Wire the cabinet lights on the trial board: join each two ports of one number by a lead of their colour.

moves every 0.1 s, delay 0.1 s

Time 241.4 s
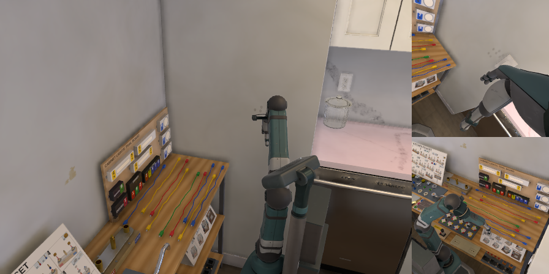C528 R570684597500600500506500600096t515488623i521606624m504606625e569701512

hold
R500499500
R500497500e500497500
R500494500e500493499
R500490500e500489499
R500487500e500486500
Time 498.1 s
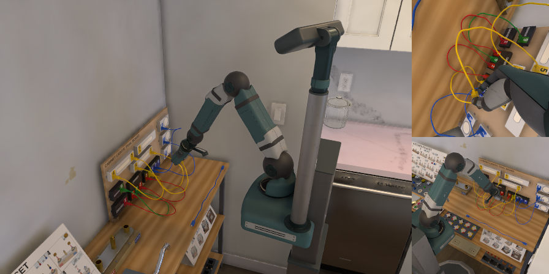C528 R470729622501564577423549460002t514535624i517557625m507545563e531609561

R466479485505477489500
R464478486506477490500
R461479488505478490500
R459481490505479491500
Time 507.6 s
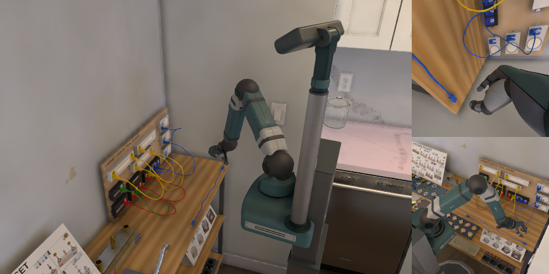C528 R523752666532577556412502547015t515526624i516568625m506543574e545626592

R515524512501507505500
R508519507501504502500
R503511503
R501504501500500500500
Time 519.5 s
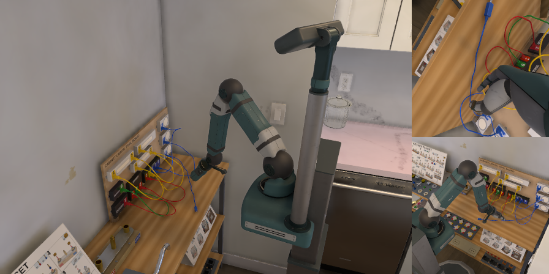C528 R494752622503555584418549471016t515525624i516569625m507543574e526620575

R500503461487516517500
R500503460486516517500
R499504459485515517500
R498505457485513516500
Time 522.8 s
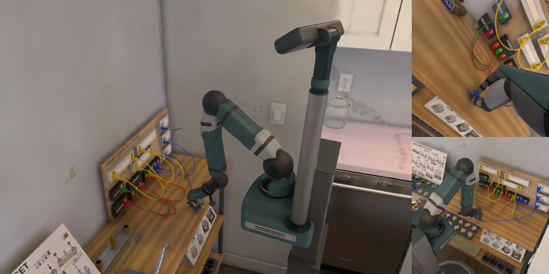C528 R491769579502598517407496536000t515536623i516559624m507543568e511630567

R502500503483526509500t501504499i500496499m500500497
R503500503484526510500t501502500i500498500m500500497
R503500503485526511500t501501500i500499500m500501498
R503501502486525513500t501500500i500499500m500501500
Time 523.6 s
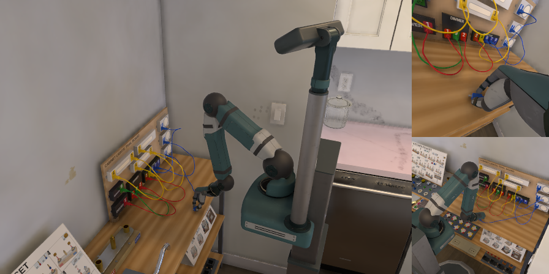C528 R491768579459590484462499593004t514534624i515561625m506544567e510637575

R504504500494515516500t501500500i500499500m500500503
R503505500496510513500m500500503
R501503500498505508500m500500503
Ri500499499
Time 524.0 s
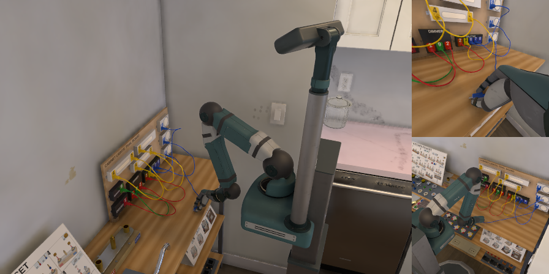C528 R491769579441579487477500597005t515533624i515562626m506544570e508646578

R500501501500500500500
Rm500500501
hold
R500500500i500498500
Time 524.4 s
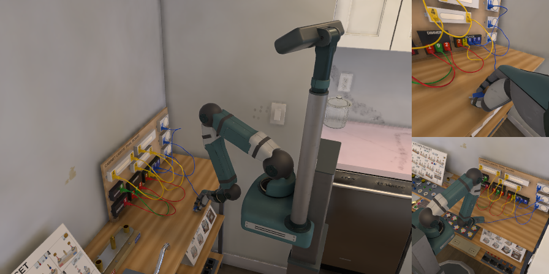C528 R491770579440579487478500598005t515533624i515563625m506544572e507648578

R500499500i500499500
R501499501t500499500i500501500
R502500503500501500500t500498500i500502500
R504501505500502500500i500501500
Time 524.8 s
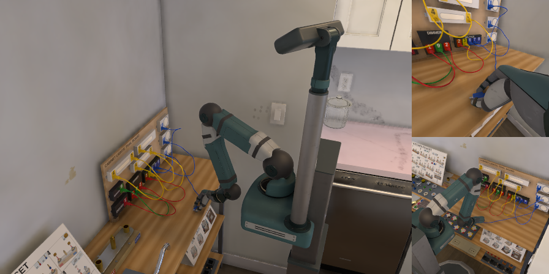C528 R492769579440579487478500598007t515532624i515564625m506544572e507647578

Rm500500499
hold
hold
R500500500501499499500
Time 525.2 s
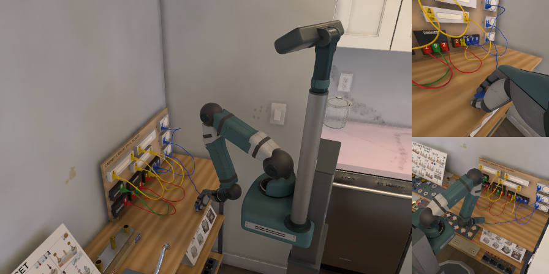C528 R492770581440579488480500598009t516531624i515565626m507544572e508648579

R500496501504495495500t500496500i500504499
R500492501507491491500
R499491501509487488500i500503500
R499491501511484486500t500498500i500500501m500500501
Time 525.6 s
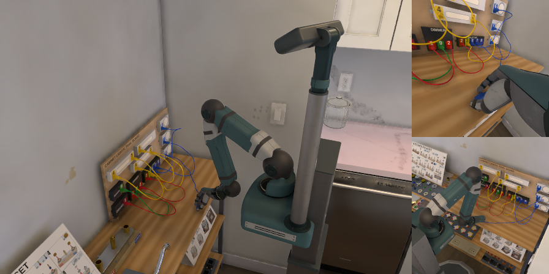C528 R493767581451587489467494594014t515527624i516568625m507544571e510641577

R499491501511483485500m500500502
R499491501511482485500
R499491501511482485500m500500502
R499492501510481485500
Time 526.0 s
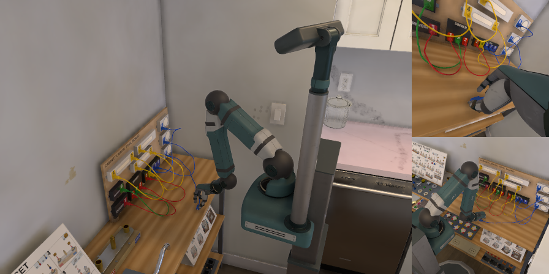C528 R493764582472596493445490583014t515526624i516568626m507544573e514632574

R499493502510481486500
R500493503510482487500
R502496503508484489500
R502499503506488491500
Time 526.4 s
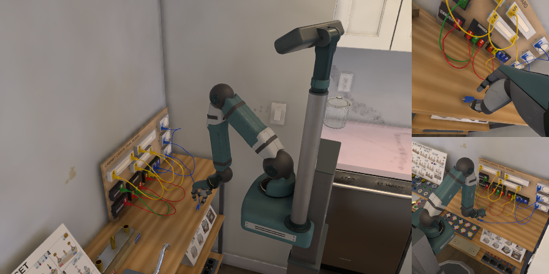C528 R494762583495600504421494561014t515526624i516568626m507544574e518623569

R501501502503493495500
hold
R500500500500500500500
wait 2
R499503499503495499500t500503499i500496499
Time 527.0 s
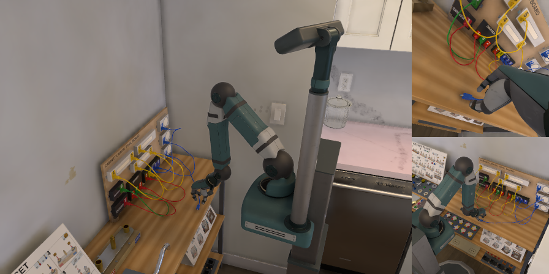C528 R495762584500600507418496556014t515526624i516568626m507544574e519622569

R498505498507489497500t501508498i501491498m500500498
R497506497509486496500t500503499i500496499m499500500
R497505497510486496500t500508499i500493498m500500498
R498505497510486496500t499495501i499504501m500500501
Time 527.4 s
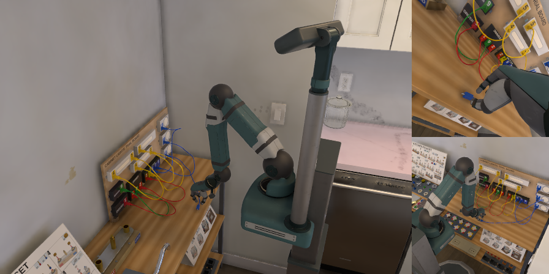C528 R494763583502599515411495545006t516531623i516561624m506544573e517624569

R498506497510486496500t500501500i500498500m501500500
R498508497508488497500t499495501i499505501m500500502
R498509497506492498500
R499509498503495499500t500497501
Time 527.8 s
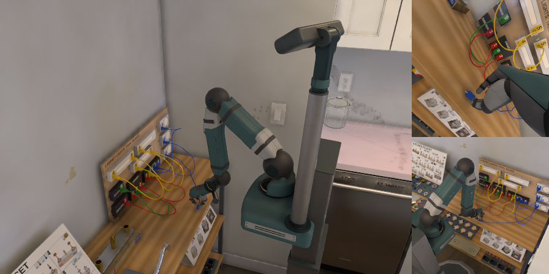C528 R493766583504596529403496525007t515531623i516561625m507544574e513628569

R500508499
R500505500
hold
hold
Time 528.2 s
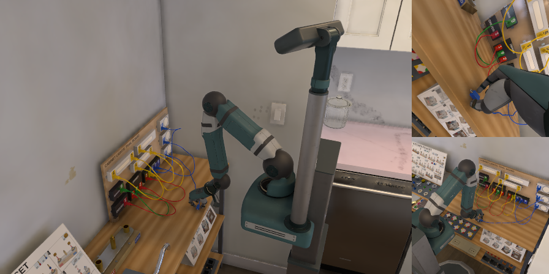C528 R493769582503595532402496521011t515528624i515565625m507544575e511632570

R500499501497504501500t500503500i500497500
R500497501493509502500t501508499i501494499m500500499
R500497502489514504500t502518495i503485495m500500497
R500498503487518505500t502526490i504477490
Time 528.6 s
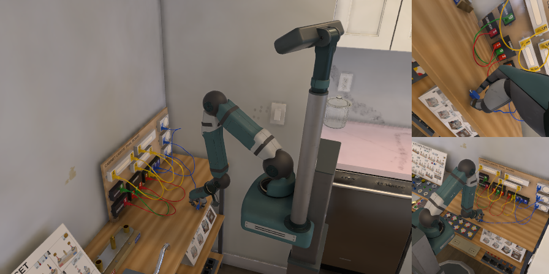C528 R493769582504597525405496530004t516533624i516560624m507544574e512630570

R500499504485521507500t499500500i500501500m500500501
R501499503484524508500t500504499i501496499m500500499
R502500503484525509500t501510497i501490497m500500497
R502500503485525511500
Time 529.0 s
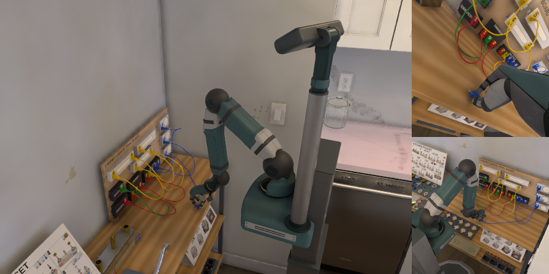C528 R493768583499600506417496556002t515535623i516560624m507544573e514629571

R503500502486525512500t501509497i501491498m500500497
R504501502487525513500t502507498i501494498m500500497
R504501502488524515500t502505499i501496499m500500497
R504502501489523517500t502503499i501498499m500500497
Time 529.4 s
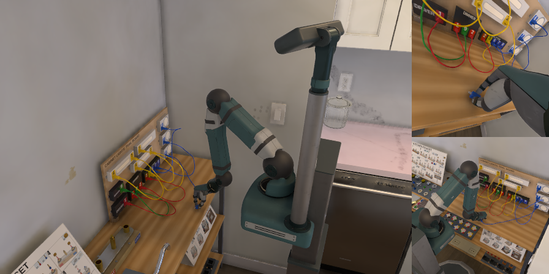C528 R493768583476596487449498586001t515535623i516559624m507544568e514633575

R504502500491521518500t502501500i500499500m500500497
R504502500493518518500t501500500i499500500m500500499
R504503500495514516500m500500501
R503505500497510513500t501499500m500500503
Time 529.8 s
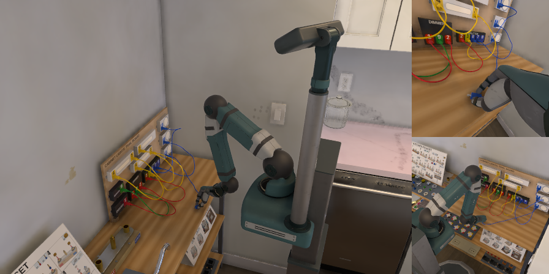C528 R494769583451586487474499596003t515534624i516561625m507544565e512640579

R501504500498505508500i500499500
Ri500499500m499500503
R500500500500500500500t501502500i501497500
Ri501497499m500500501
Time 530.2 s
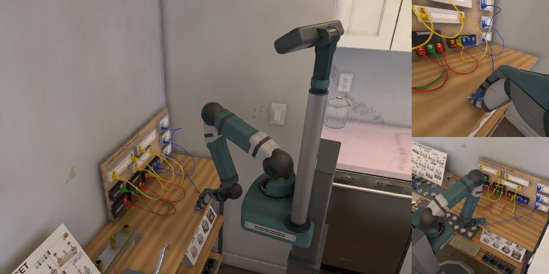C528 R494770583439579490483500599005t515533624i515562625m506544569e510648581

Rt501504499i501496498
Rt501509498i501491497m500500499
Rt502515495i502485495m500500497
Rt502516495i502484495
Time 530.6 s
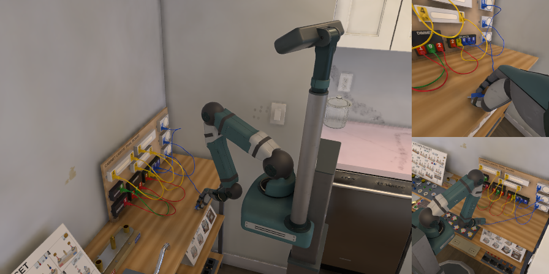C528 R494770583439579490483500599003t516534624i516560625m506544569e510648581

R500498500i502485494m500500497
R500491500t502515495i502485494m500500497
R499482502
R490476507499501500500m500501498
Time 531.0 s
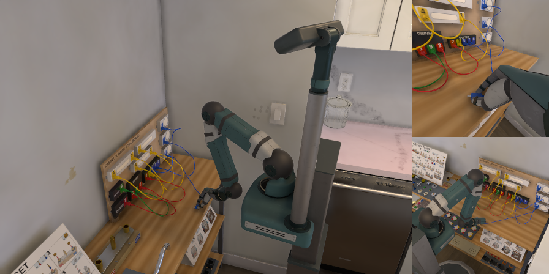C528 R494768583440579490483500598001t515536624i516559624m507544565e510646581

R481474515496502499500
R473477528494504499500
R470481541493507498500
R477485550492510498500
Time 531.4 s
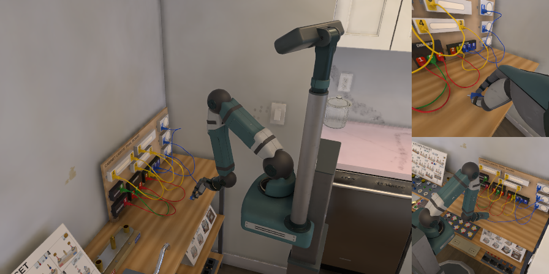C528 R487758590440579488486505599001t516535624i516558624m507545564e517630575

R487486554491513498500
R498485555490515498500
R505484555490516498500
R510484554490516498500
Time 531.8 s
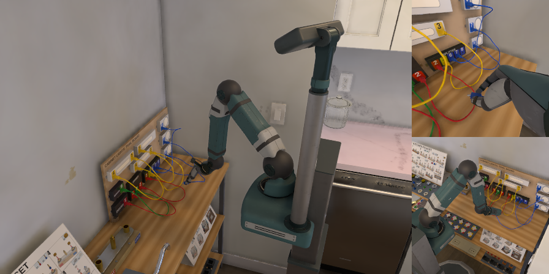C528 R480752612439579488504518598001t516535624i516558624m507545563e526621576

R511484554490516498500
R508484554490515498500
R501485554491513499500
R485491549491510499500
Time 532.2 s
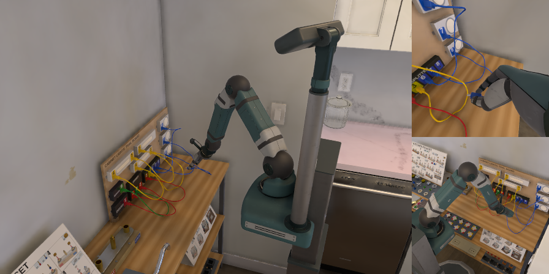C528 R483744638438578490529534589001t516535624i516558624m507545563e535619580

R468498541491507498500
R454505531491503498500
R448511521492501498500
R448517516493500498500
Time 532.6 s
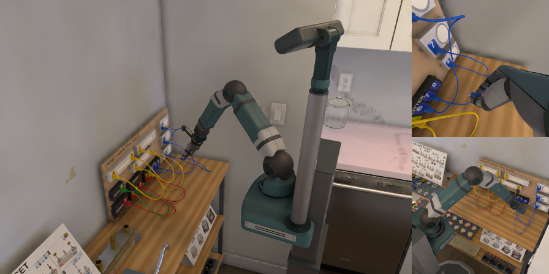C528 R471743653439578486537545581001t516535624i516558624m507545563e530627585

R451521513495500499500
R461525512497500500500
R474526510500499500500
R485522507
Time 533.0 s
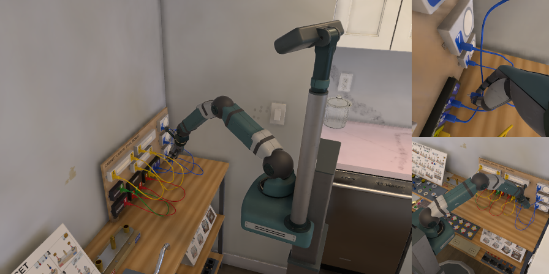C528 R450754660441578479538551577001t516535624i516558624m507545563e518651591

R491516505t501516494m500500499
R496508503
R499502501
R500500500
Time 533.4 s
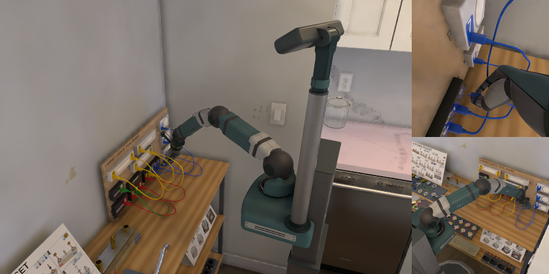C528 R447759662441577479538550578001t517536624i516558624m507545563e517656592

R500500500500500500500
hold
hold
R499500499501503503500
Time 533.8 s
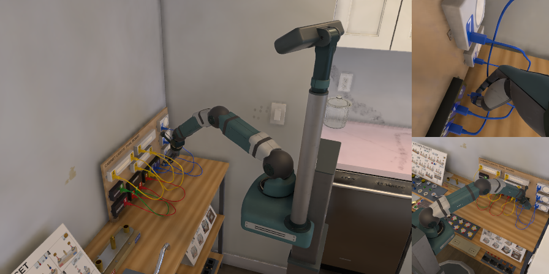C528 R447759662440577479538550578001t517536624i516558624m507545563e517656592

R499501499502506505500
R499502499502507506500
R498501500501507506500
R499500500501505504500
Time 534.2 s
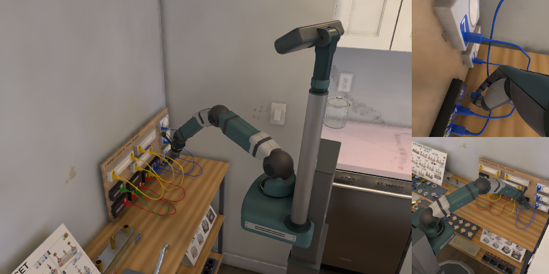C528 R446760662435574484540551576001t517536624i516558624m507545563e517655591

R500500500
R500500501500500500500
hold
R500500500
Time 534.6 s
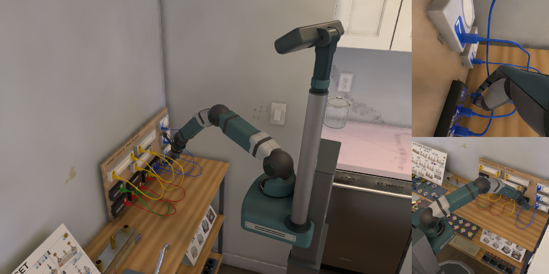C528 R445760662431572488541552575001t517536624i516558624m507545563e517654591

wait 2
R498500500
R496500501
R495500501
R496500501
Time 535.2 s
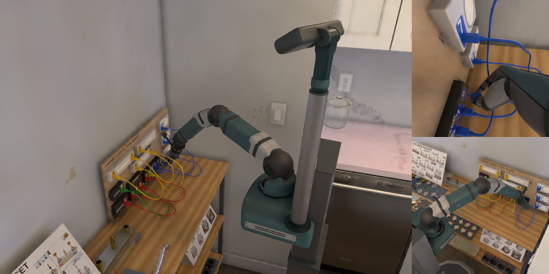C528 R444760662431572488541552575001t517536624i516558624m507545563e516656591

R496499501
R495499501
R495500500500500500500
R495500500
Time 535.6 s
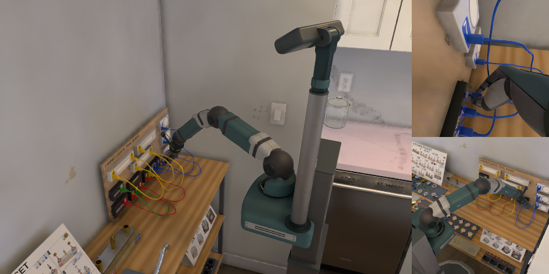C528 R443760662431572487541552575001t515536623i516558624m507545563e516657591

R496499500500500500500
hold
hold
hold
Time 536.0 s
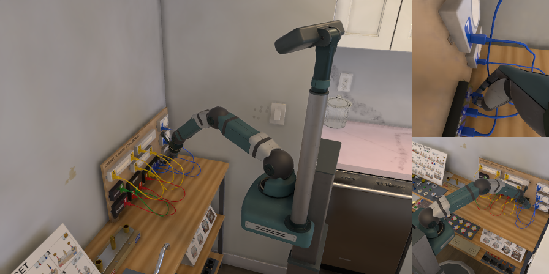C528 R442759662431572487541553574000t515537623i516559624m507545563e516657591

hold
R497501501t503523490i504478490
R495501501t504525489i505475489
R493500501t504525489i504475488
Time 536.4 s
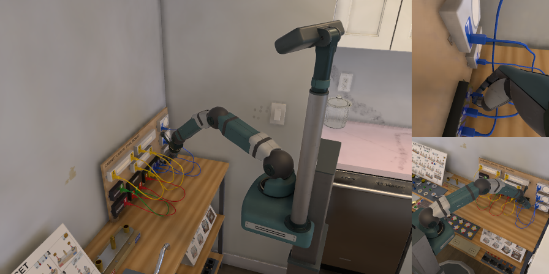C528 R442760663431572487541553574000t515537623i516559624m507545563e516657591

R491499500500500500500
R489499500i505474488
R489500500500500500500
R491500500
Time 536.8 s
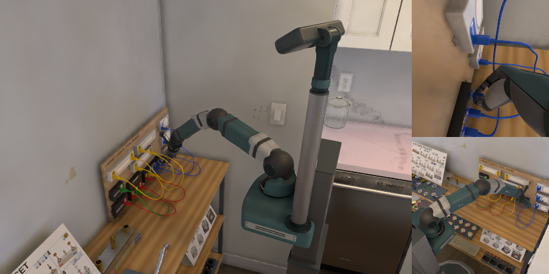C528 R440759663431572487541553574000t511538622i516559625m507545563e515660591

R493500499
R497501499
R500501500
R500501500
